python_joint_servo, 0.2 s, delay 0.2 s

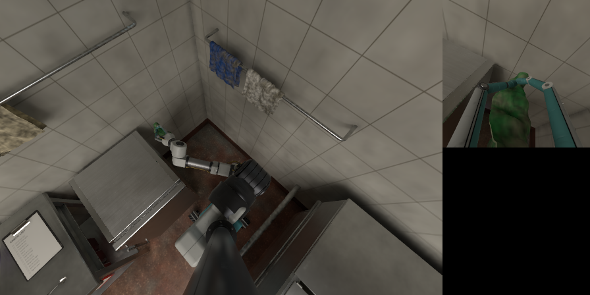R joints 8 13 -32 95 -30 -44 144, 692 -129 121, 91 1 -42, -2 -100 -7, 0, tips 0 -3 200, 7 1 201, -1 7 200. Torso joints 524. Base. Camera 12 -57 1173, 25 -25 -93, -71 -70 -1
arm.servo_j([0.146, 0.219, -0.566, 1.666, -0.525, -0.768, 2.522])
arm.gripper.move(0.000)
arm.move_thumb(0.000, -0.003, 0.200)
arm.move_index(0.007, 0.001, 0.201)
arm.move_middle(-0.001, 0.007, 0.200)
torso.move(0.524)
base.move(0.000, 0.000, 0.000)

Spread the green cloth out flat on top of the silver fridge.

arm.servo_j([0.150, 0.206, -0.573, 1.662, -0.537, -0.777, 2.520])
arm.gripper.move(0.015)
arm.move_thumb(0.000, 0.012, 0.194)
arm.move_index(-0.013, -0.007, 0.192)
arm.move_middle(0.013, -0.007, 0.192)
base.move(0.007, 0.066, 0.034)
